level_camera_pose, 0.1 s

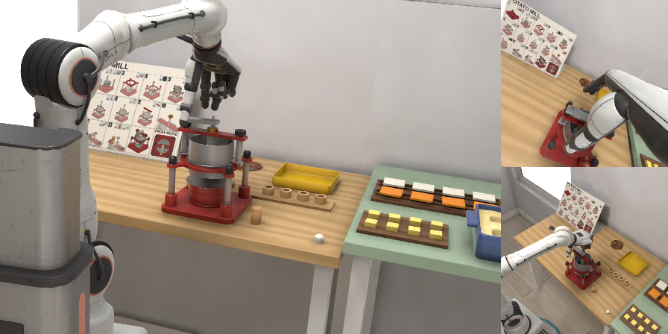R -100 350 1550, -12 99 11, 32 -6 95, 136, tips 22 -15 175, 33 143 179, 9 149 178, -14 57 94, -30 55 84. Base. Camera 596, 2 30 95, 100 -8 0
R475587638488599511532494595136t500500500i500500500m500500500r500500500l500500500 B500500500

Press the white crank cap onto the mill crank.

R479586635488599510532494594126t500513501i500496499m500491500
